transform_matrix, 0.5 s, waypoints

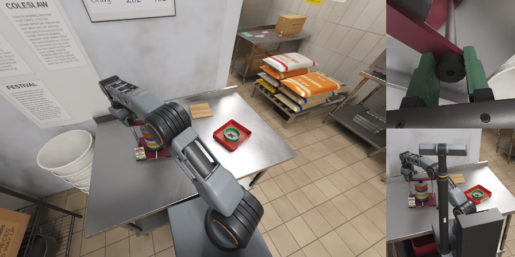R 581 288 251, 0 1 -100, -66 75 0, 29. Base. Head -18 48. Camera 14 142 747, 63 -21 -75, -31 -95 0
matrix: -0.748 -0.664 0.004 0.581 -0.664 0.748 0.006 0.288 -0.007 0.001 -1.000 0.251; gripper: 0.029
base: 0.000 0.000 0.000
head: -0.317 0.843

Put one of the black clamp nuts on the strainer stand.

matrix: -0.746 -0.666 0.002 0.581 -0.666 0.746 0.006 0.289 -0.006 0.003 -1.000 0.250; gripper: 0.039
